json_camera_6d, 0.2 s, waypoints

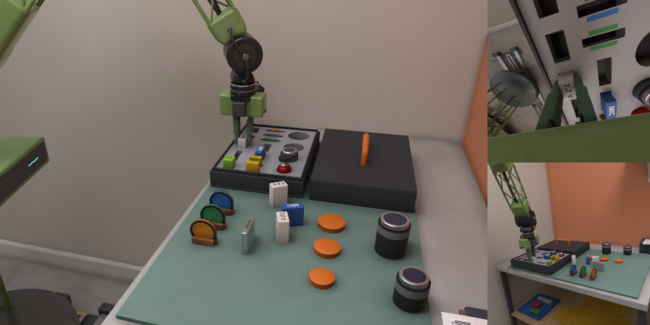R 0 -48 1131, 1 90 44, 96 11 -25, 21. Base. Camera 1332, -1 -90 -44
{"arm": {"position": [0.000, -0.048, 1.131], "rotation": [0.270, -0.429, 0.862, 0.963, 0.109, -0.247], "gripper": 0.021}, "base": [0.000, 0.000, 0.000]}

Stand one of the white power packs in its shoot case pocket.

{"arm": {"position": [0.000, -0.047, 1.131], "rotation": [0.270, -0.429, 0.862, 0.963, 0.109, -0.247], "gripper": 0.036}, "base": [0.000, 0.000, 0.000]}
